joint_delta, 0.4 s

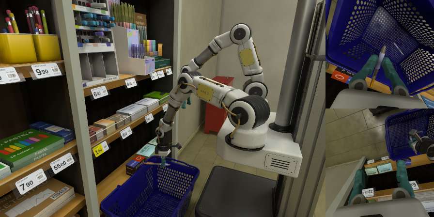R joints -7 12 -8 120 2 48 -3, 407 -182 600, 0 0 -100, 0 100 0, 72. L joints -24 70 -4 87 10 24 34, 452 25 316, -1 0 -100, -35 94 0, 9. Torso joints 273. Camera 36 856 942, 43 -85 -32, -89 -45 0

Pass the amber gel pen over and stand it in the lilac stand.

R499510500503502488500500 L504512505491491497507491 T520
